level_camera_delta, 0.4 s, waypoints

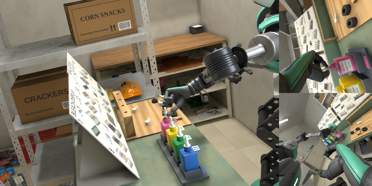R 396 524 1450, 28 1 -96, -96 1 -28, 51, tips 15 14 124, 24 80 126, 6 80 125, -10 40 66, -21 39 60. L 16 566 1252, -54 44 -71, 82 8 -57, 1, tips 13 -35 124, 16 -58 126, 6 -45 64, -10 -43 56, -22 -42 52. Base. Camera 707, -6 34 94, 99 17 0

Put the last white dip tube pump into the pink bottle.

R500500500500500500499t500500500i500500500m499499500r500500500l500500500 L501508501500500500499t501493498i501508498m500500500r500500500l500500500 B500500500
